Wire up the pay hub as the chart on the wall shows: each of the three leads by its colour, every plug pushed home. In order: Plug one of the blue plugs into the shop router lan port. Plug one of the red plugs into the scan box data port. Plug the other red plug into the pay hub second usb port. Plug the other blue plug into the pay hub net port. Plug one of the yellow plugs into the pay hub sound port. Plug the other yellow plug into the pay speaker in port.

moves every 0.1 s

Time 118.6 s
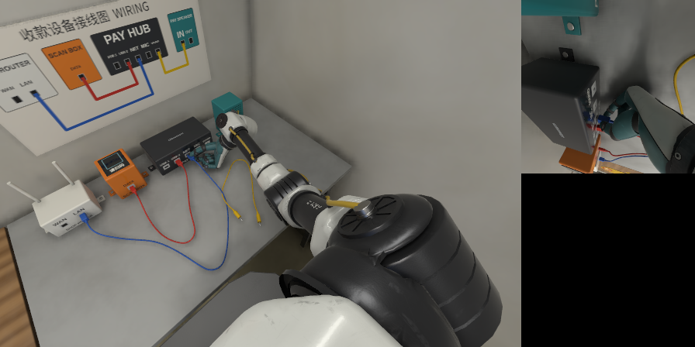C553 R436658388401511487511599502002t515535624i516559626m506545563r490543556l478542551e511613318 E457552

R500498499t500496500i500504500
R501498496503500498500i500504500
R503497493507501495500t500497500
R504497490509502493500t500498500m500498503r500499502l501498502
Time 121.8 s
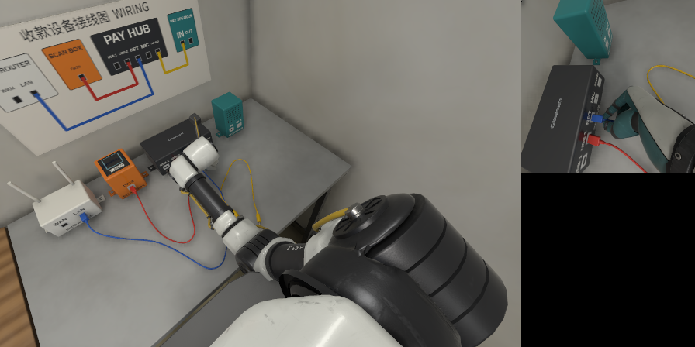C553 R436656385426561529564552556000t510540623i516555626m507544565r490541558l479540552e495627288 E457552

hold
hold
R496497501500500501500t506515495i503482493m500501500r500501500
R500498499500500500500t506505498i502492496m500500504r500499504l501499502
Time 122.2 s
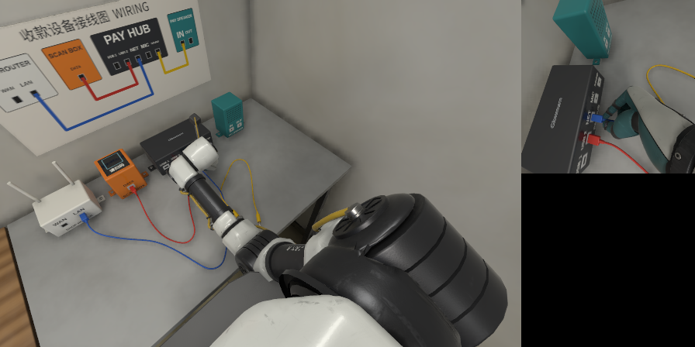C553 R437656385426561529565552556000t510540624i516555626m507544563r490542556l478541551e496627288 E457552

R500498499t505495500i500503499m500499509r500499508l501499506
Rt504491500i499508499m500500507l500499504
Rt504491501i499508500m500500504l500499503
R500497499t501494501i499508500m500500502r500500502l500500502
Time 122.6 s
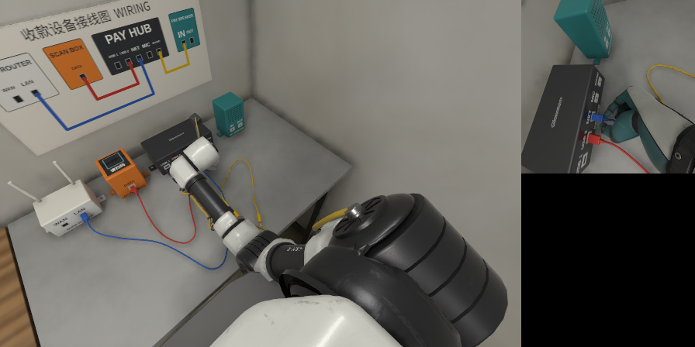C553 R437656385426561529565552556007t515531624i515562625m507544571r490541564l478539556e497627288 E457552

R503497498m499500502r500500502
R505495497i500501500l500500502
R508493495i500499500m500500502l500500502
R510489493i500498500
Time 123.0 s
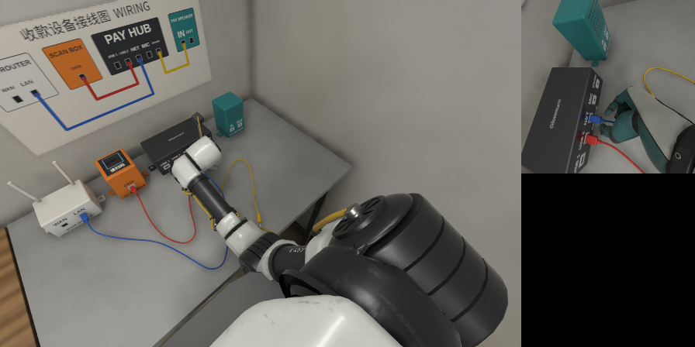C553 R440654384426561529565552556009t515530624i515564625m506544573r490541566l478539559e498627287 E457552

R512486491
R513484490
R511486492
R508489494
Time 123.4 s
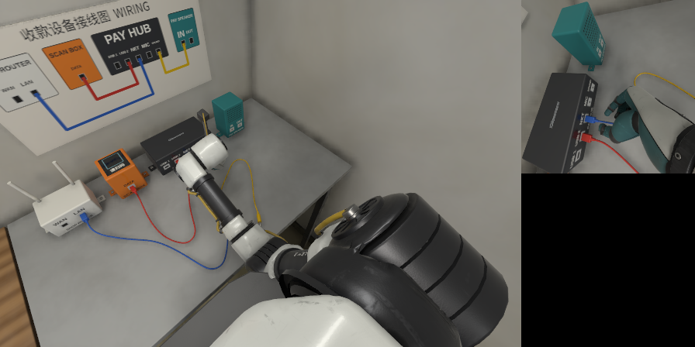C553 R444649381426561529564552556008t515530624i515563625m507544574r490541566l478539559e501629285 E457552

R504493496
hold
R500498499
R500498499
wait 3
Rt500499500i500502501
Rt499491502i499512503
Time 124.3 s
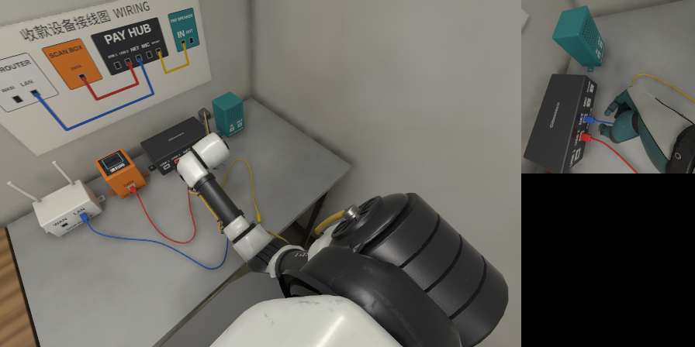C553 R445648380426561529564552556008t515530624i515564625m507544574r490541566l478539559e502630284 E457552

Rt499475502i499527502
Rt500464499i500535498
Rt501466497i501530496
Ri501518496
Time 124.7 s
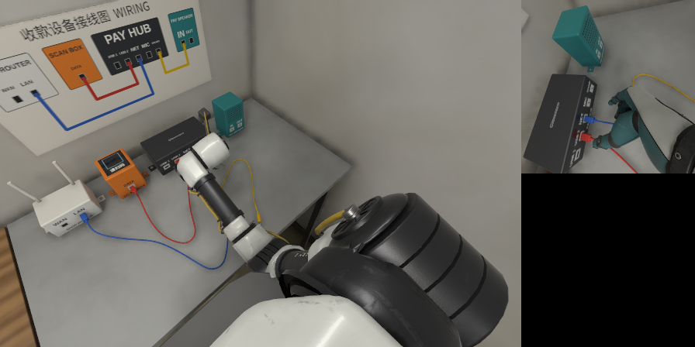C553 R445648380426561529564552556058t515497625i515598626m507544574r490541566l478539559e502630284 E457552

Rt500490498
hold
hold
R502497497499496499500t500505501i500495501
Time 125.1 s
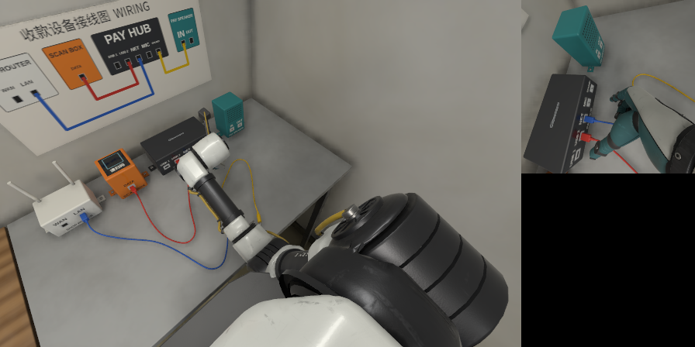C553 R445648380426561529564552556071t515488623i515604624m507544574r490541566l478539559e502630284 E457552

R504496495499492497500t500512501i500488501
R507495493498485494500t500515501i500488501
R509494490496480492500t500513497
R512493488495476491500t500511491i500492490
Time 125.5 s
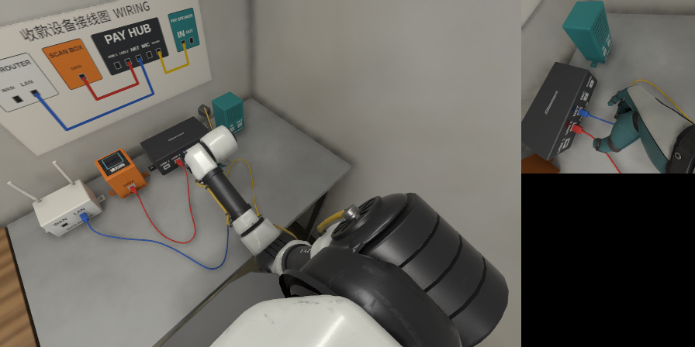C553 R448647377427568509555549568048t515504623i515590626m507544574r490541566l478539559e506630288 E457552

R512493487496473492500t501513483i500491486
R512494487496471493500i501490483
R512495487497471493500t501512490i501491489
R511495488497472494500t500511496i501490495
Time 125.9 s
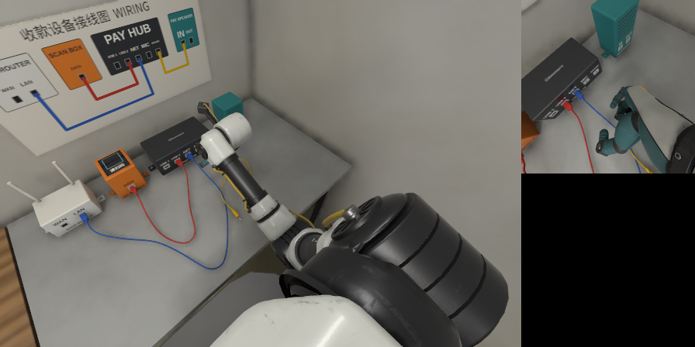C553 R454646370437575478529548582027t517518607i516576608m507544574r490541566l478539559e515628295 E457552

R510496487498471496500t500504500i500501500
R510497487498471497500t500503499i501497499m500500499r500500499l501500499
R511498487499471498500i500495500m499500500r500499500l501500500
R511498487499471499500t500501499i500494499
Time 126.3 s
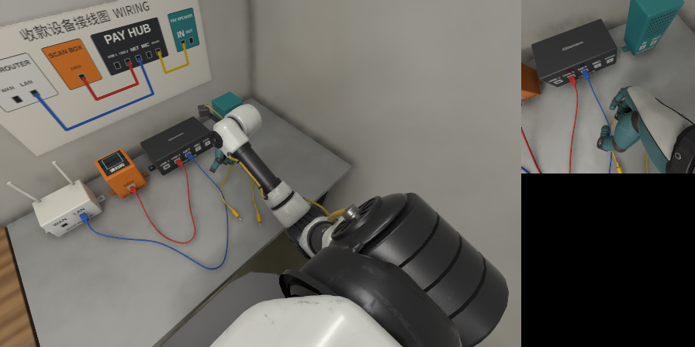C553 R459645364455576454496550587019t517523606i517571608m506544574r490540566l479539559e524626301 E457552

R510498487499471500500t500501500i500496500m500500501r500500501
R509499487500471501500t500501500i500498499
R509499487500471503500t501505499i501495498m500500498r500501498l500500498
R510501486500471504500t500499500i500499500m500500499r500500499l500499500
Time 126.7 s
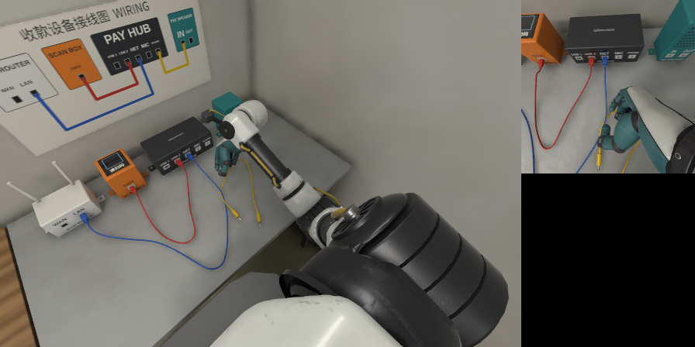C553 R463645359476575439460550577014t517526606i517567606m506544573r490540565l479539559e530623306 E457552

R510501486501471504500t500503499i500496499m500500498r500500498l500500499
R510501485502472505500t500499501i500502501m500500501r500500501l500500501
R509501486502472506500
R509502485501472508500m500500502
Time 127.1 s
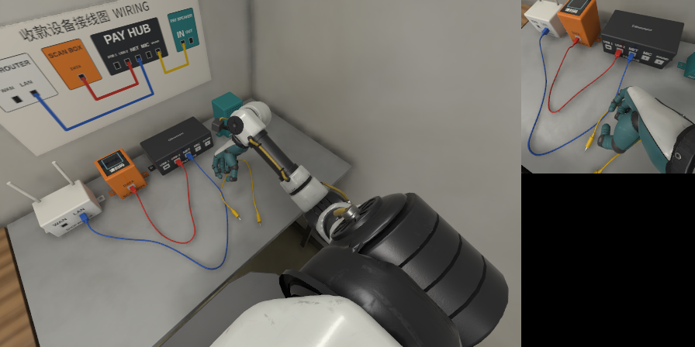C553 R468647353496576435429544555015t517526606i518568607m506543574r490540566l479539559e534620309 E457552

R509502486501472509500
R510503485502473509500
R510503485502473510500
R511503485502473511500
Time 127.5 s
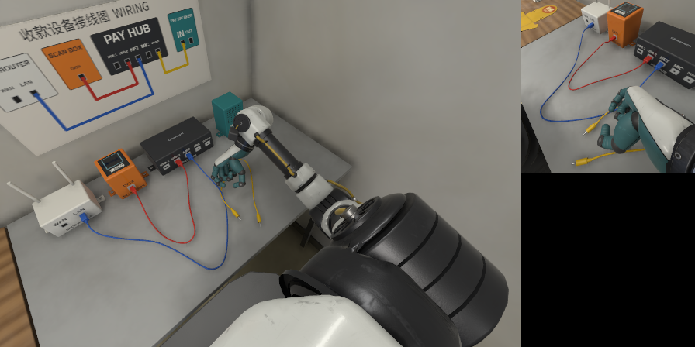C553 R473649347511578438408531524016t517525606i518568607m506543574r490540566l479539559e537619310 E457552

R510503485502474512500
R510504485502474513500
R511504485502475514500
R511504486502477514500
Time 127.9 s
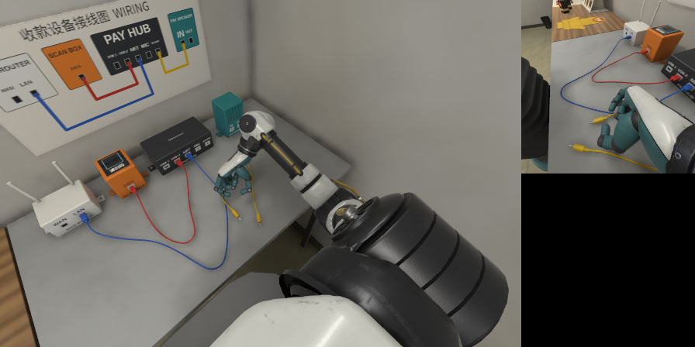C553 R478651342517583446401513489016t517525606i518568607m506543574r490540566l479539559e540619309 E457552

R510504487502479513500
R507503490501484510500
R504502493500490506500
R502500496500495503500
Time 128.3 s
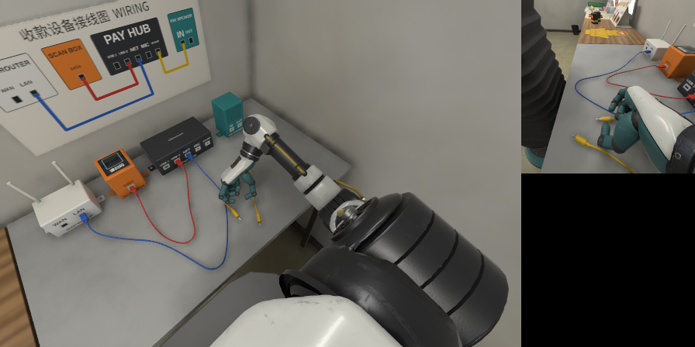C553 R480653338516585451405501470016t517525606i518568607m506543574r490540566l479539559e542618309 E457552

hold
hold
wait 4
R497503497501498501500t500501500i500499500
R495509496500497501500t500504499i500497499m500500498r500500498l500500499
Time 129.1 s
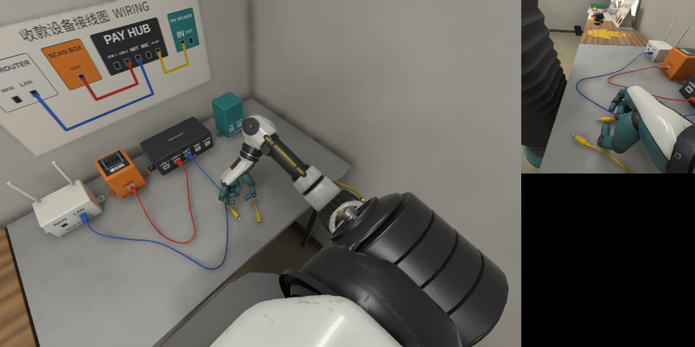C553 R480654338516586452405500467015t517526606i518568607m506543574r490540566l479539559e541619309 E457552

R491517493500495500500t500501500i500499500m500500499r500500501l501500500
R489522493500494499500t500503499i500498499m500500498r500500499l500500499
R489522493500494500500t500499500i500500501m500500501r500500501l500500501
R493518495501496500500t500502500i500498500m500500499r500500499l500500499
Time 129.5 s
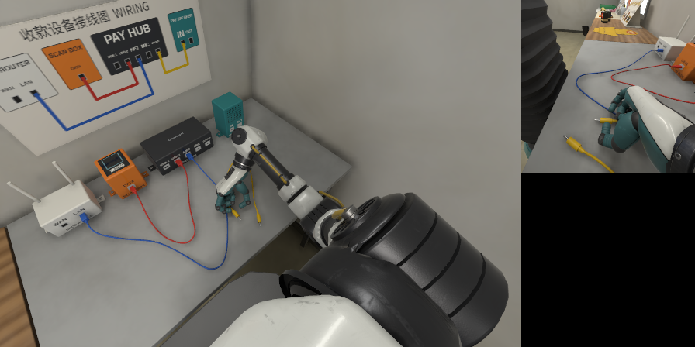C553 R476663336520585452408500461012t517528606i518566607m506543573r490540565l478539559e532623305 E457552

R497514497501498500500i500498501m500500501r500500501l500500501
R500511498i500498500r500499500l501500500
R500507499t500499500i500500501r500500501l500500501
R500504499t501500500m500500501
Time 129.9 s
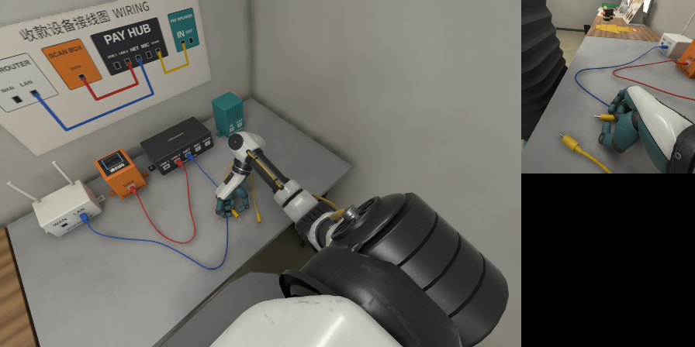C553 R476667335520586453409500459010t517529606i518565608m506543574r490540566l479539559e529624304 E457552

R500502499
Rt500501500
hold
Rt500505500i501494499
hold
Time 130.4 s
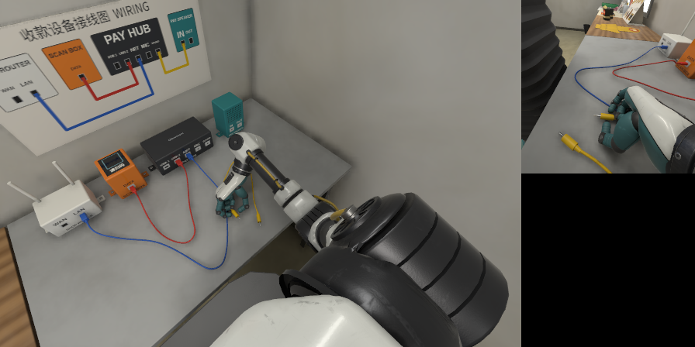C553 R476667336520586454409499459009t517530606i518564608m506543574r490540566l479539559e529624304 E457552

hold
Rt500502500i500495500
Ri500496500
Rt500499500i499500500
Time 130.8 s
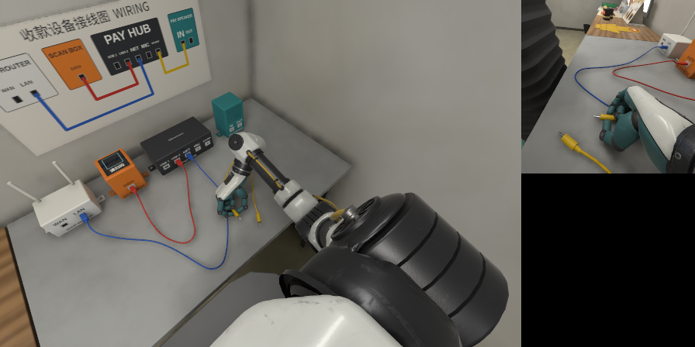C553 R476667336520586454409499459002t518534607i518558608m506543574r490540566l479539559e529624304 E457552

Rt500501499i500497499m500500499r500500499l500500499
Rt500503498i501495498m500500497r500500497l501500497
Ri501495498
Rm500500497r500500497
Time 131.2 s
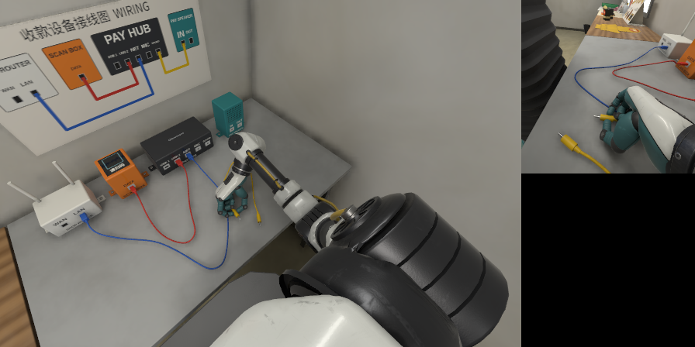C553 R475667336520586454409499459001t518534606i519557607m506543572r490540563l479539557e529624304 E457552

Rt500504499m500500497r500500497l500500498
Rm500500497l500500498
Ri500496499m500500497r500500497l500500498
Rm500500497l500501498
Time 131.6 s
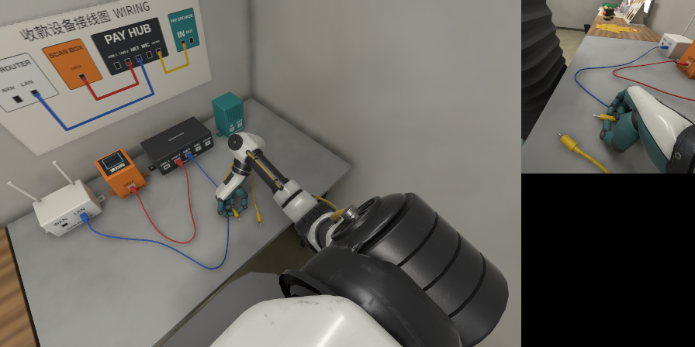C553 R475667336520586454409499459001t518534606i519556607m506543568r490540561l479540555e529624304 E457552

hold
Rt500504498i501496498m500501498r500501498l500501498
hold
hold
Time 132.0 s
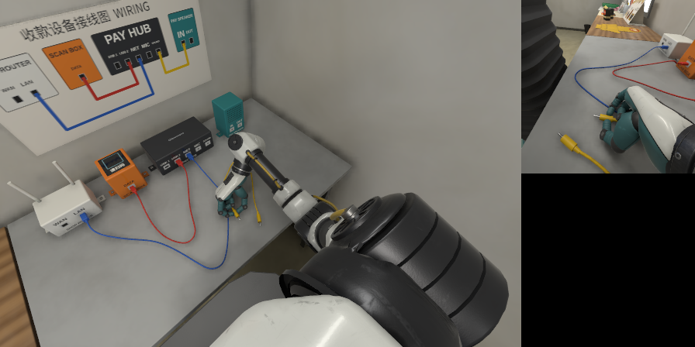C553 R476667336520586454409499459001t518534607i519556608m507544566r490541558l479541553e529624304 E457552

R501500499500501500500t500507497i501493497r500502499l500500499
R501500499502501500500t501511494i502490494m500500499
R502500499504500501500t501512494i502489494m500500498r500501499l500501498
R501500499506500502500m500501498r499501499
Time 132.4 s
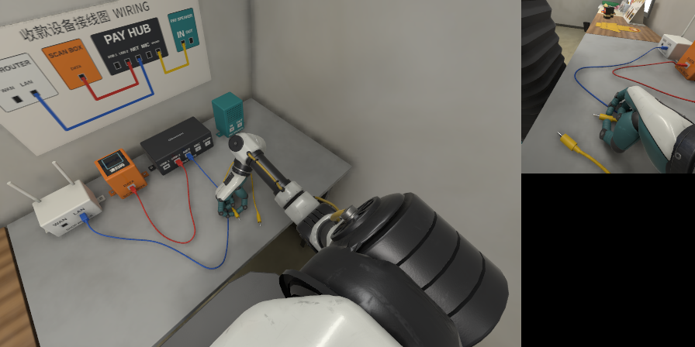C553 R476668336519588457409500459001t518535606i520556608m507544564r490542557l478541552e530625303 E457552

R501498498506500502500r499501498
R501496498505501502500
R501491499t500510495i500490495m500500499
R500484500t500507497i500493497l500500499
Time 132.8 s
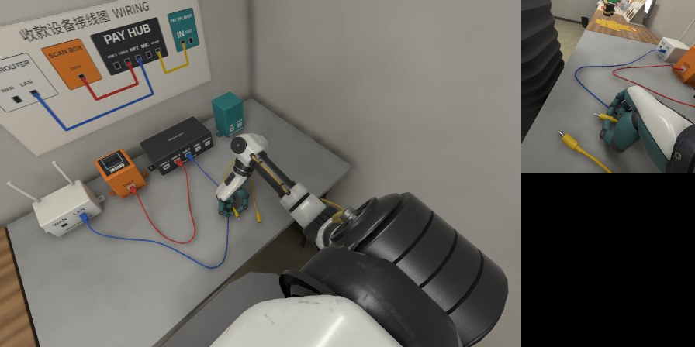C553 R476666336516591462409500460001t518535607i518556608m507545563r490543556l478542551e534625301 E457552

R499478501501503498500t500506497i501495497
R498477504500507495500
R496481508500514490500
R495486512500520487500
